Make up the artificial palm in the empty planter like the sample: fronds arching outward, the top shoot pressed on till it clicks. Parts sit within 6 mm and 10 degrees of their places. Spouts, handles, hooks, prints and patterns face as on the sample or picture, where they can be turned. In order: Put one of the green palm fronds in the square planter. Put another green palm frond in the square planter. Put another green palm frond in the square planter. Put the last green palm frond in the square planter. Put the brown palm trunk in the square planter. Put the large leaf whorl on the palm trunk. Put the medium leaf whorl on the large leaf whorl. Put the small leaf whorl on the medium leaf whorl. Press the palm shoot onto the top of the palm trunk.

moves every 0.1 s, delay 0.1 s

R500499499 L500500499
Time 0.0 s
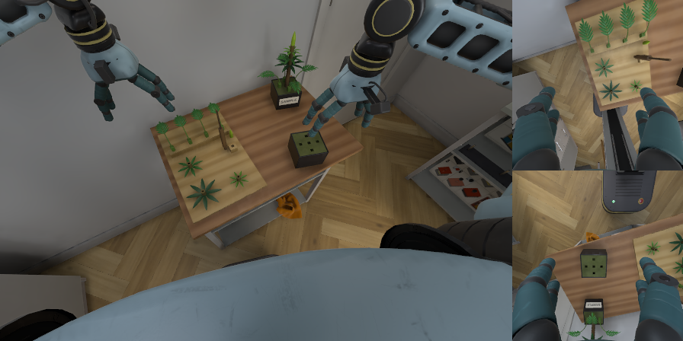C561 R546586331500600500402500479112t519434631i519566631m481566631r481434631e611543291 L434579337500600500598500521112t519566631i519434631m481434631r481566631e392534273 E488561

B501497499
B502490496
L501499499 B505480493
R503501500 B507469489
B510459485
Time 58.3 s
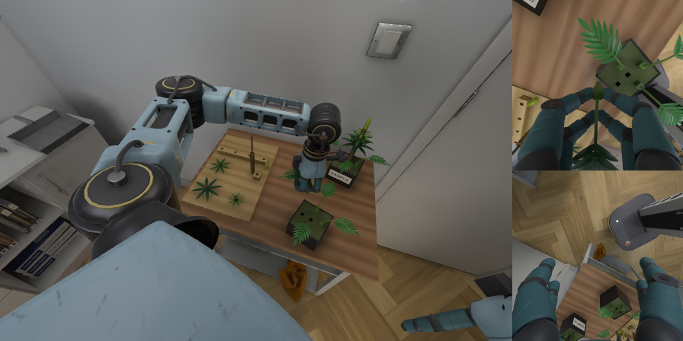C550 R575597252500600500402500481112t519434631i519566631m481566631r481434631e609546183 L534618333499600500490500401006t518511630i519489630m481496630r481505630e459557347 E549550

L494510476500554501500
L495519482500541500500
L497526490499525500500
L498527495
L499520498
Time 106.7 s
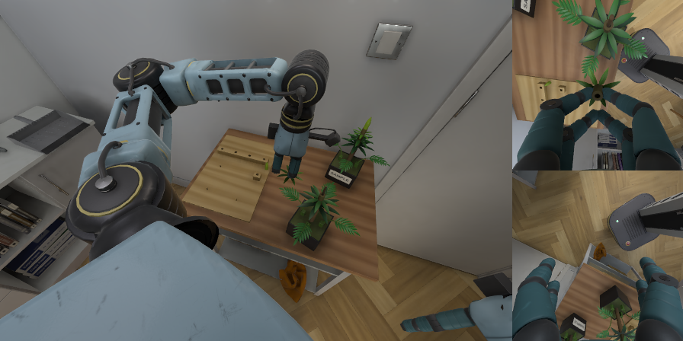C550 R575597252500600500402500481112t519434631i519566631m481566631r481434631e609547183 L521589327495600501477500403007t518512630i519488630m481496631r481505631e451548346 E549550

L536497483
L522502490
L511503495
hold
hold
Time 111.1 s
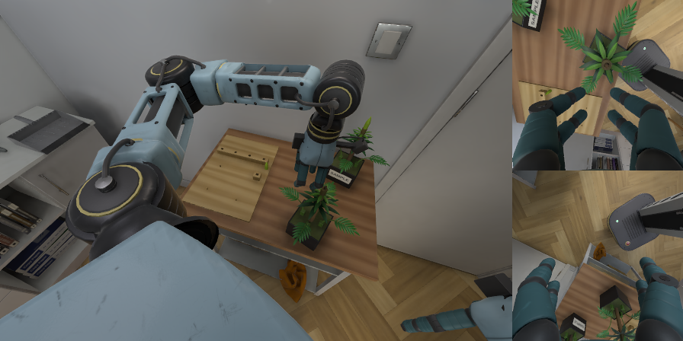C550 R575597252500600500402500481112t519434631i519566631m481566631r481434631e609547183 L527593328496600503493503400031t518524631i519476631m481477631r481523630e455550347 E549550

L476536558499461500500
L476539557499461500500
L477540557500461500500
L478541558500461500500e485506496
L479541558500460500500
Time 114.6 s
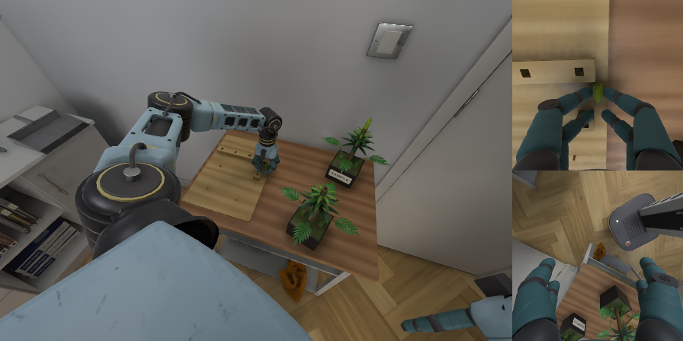C550 R575597252500600500402500481112t519434631i519566631m481566631r481434631e609547183 L509651381498600495593500463014t518514631i519484631m481487631r481513631e451565345 E549550

Lt500495500m500505500r500495500
Lt500494500m500505500r500495500
Lt500499500m500505500r500495500
Lt500499499i500502499m500501499r500499499
Lt500488494i500520492m500516491r500484491
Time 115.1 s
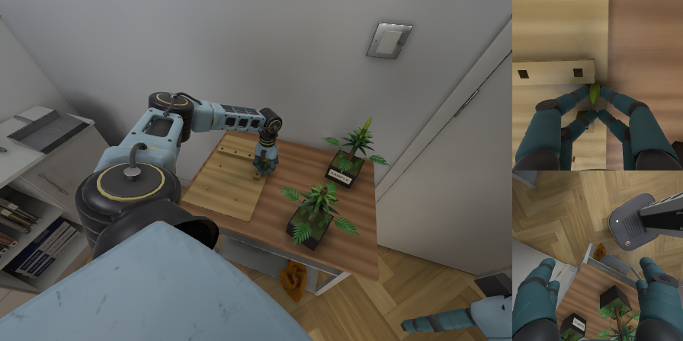C550 R575597252500600500402500481112t519434631i519566631m481566631r481434631e609547183 L509651381498600495593500463012t518510632i519482631m481493631r481507631e451565345 E549550

Lt500477487i500535481m500530479r500470479
Lt500471481i500543470m500538468r500462468
Lt500474483i500539473m500535472r500465472
Lt500480489i500532482m500528481r500472481
Lt500486493i500524488m500520488r500480488
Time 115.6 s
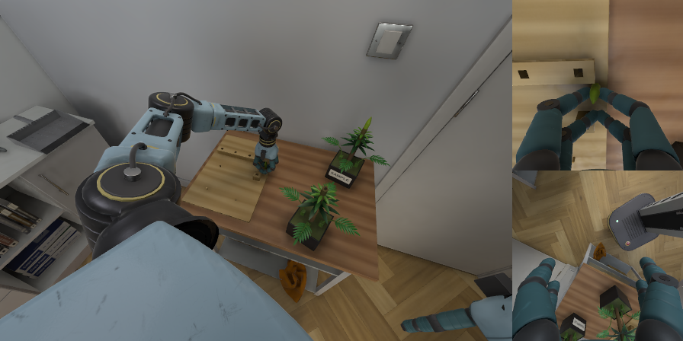C550 R575597252500600500402500481112t519434631i519566631m481566631r481434631e609547183 L509651381498600495593500463007t518508630i519485631m481495629r481505629e451565345 E549550

L499497499t501488494i500521490m500517490r500483490
L499489498
L500479496500501500500
L504465485500509500500
L508454472500518500500
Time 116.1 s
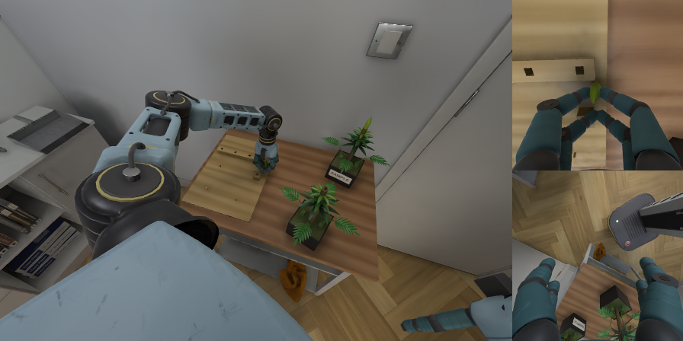C550 R575597252500600500402500481112t519434631i519566631m481566631r481434631e609547183 L509646380498600495592500461007t519508630i519485631m481495630r481505630e449563344 E549550

L512446458500527500500t499486493i500523488m500520488r500480488e484479499
L515441449500532500500t499483491i500528485m500524485r500476485
L517440444500535500500t500480489i500532482m500528481r500473481
L517441442499536501500t500477487i500535478m500531477r500469477
L518442442499536501500t500475485i500538474m500534473r500466473
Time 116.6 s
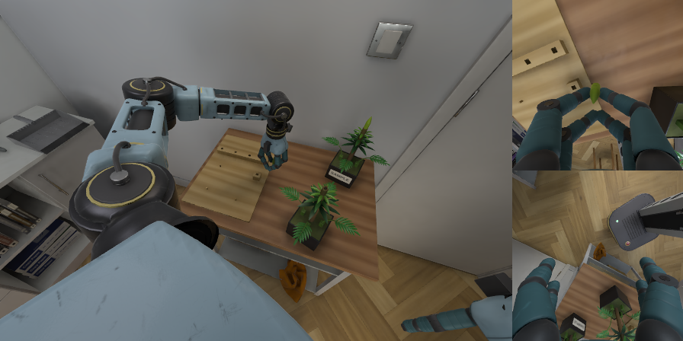C550 R575596252500600500402500481112t519434631i519566631m481566631r481434631e609547183 L515624362497600498570500428007t519508630i519485631m481495629r481505629e443556344 E549550

L519442442499536501500t500473482i500541470m500536469r500464469
L520442441499536501500
L520443441499536501500t500474483
L521443440499536501500
L521445440499536500500
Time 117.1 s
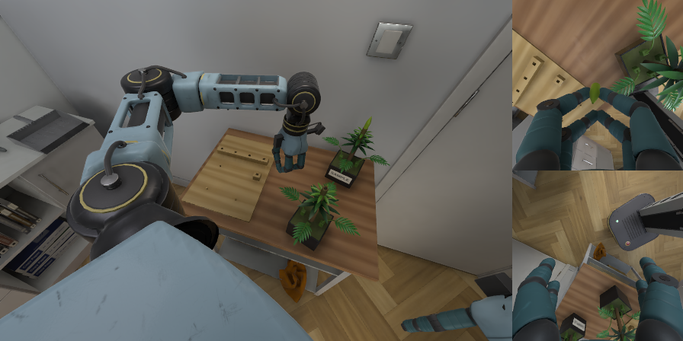C550 R575596252500600500402500481112t519434631i519566631m481566631r481434631e609547183 L523602340495600499529501404006t518507630i519485631m481495629r481505629e449552346 E549550

L521448441499535500500
L522455444499533500500e541482504
L523472457499524501500e541485502
L524488473
L518499487499506501500
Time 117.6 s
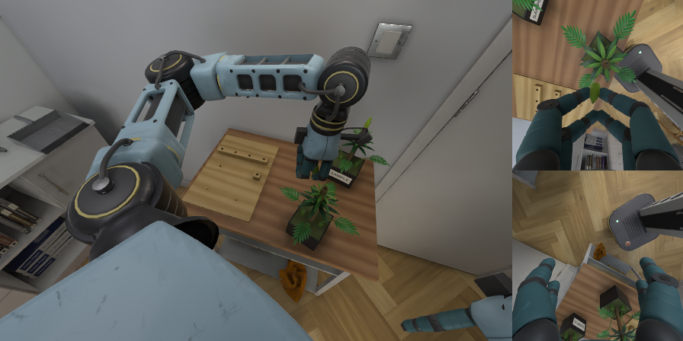C550 R575597252500600500402500481112t519434631i519566631m481566631r481434631e609547183 L531588322495600501491501400006t518507630i519485631m481495629r481505629e463546347 E549550

L511502494t500479488i500536477m500531477r500469477
Lt500484492i500529484m500524485r500476485
L501500498t500489495i500522489m500517490r500483490
L500500499500500499500
Li500522490
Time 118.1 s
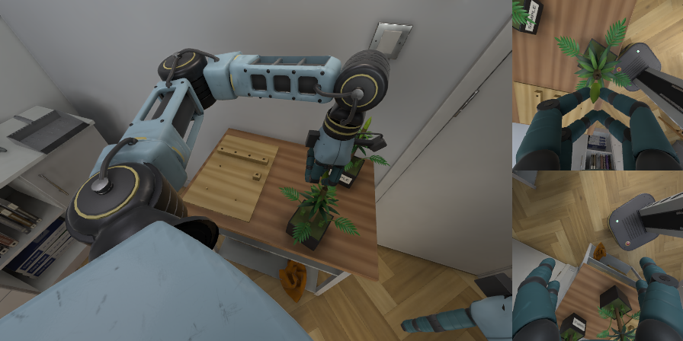C550 R575597252500600500402500481112t519434631i519566631m481566631r481434631e609547183 L534588320495600500489500401007t518508630i519485631m481495630r481505630e467546347 E549550

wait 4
L498500499
hold
hold
hold
L504501498502500500500
L507502496504500500500
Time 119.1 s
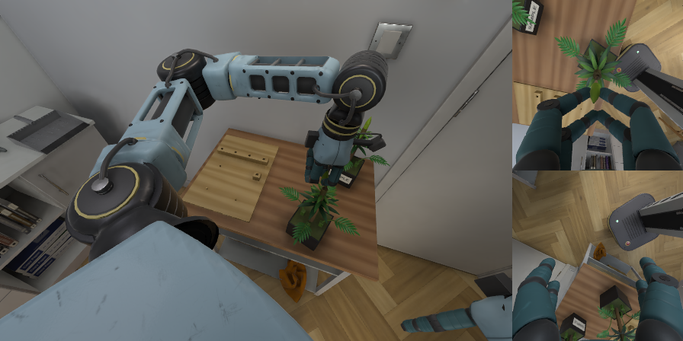C550 R575597252500600500402500481112t519434631i519566631m481566631r481434631e609547183 L534588320495600500489500401007t518508630i519485631m481495630r481505630e466546347 E549550

L508505496
L506506496503500500500
L504508498
L501508499
L500506499501500500500
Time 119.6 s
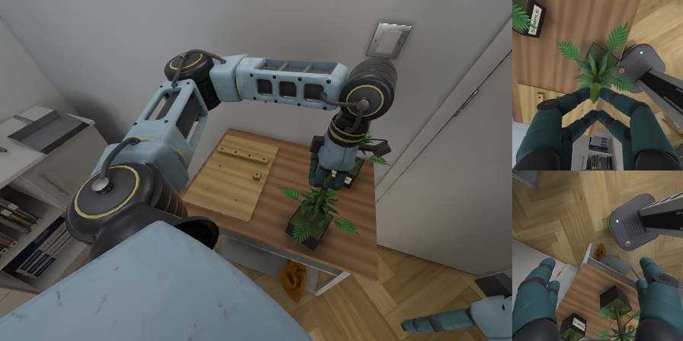C550 R575597252500600500402500481112t519434631i519566631m481566631r481434631e609547183 L537591319495600504489504401007t518508630i519485631m481495630r481505630e470546347 E549550

hold
hold
hold
L499503499
L499506499
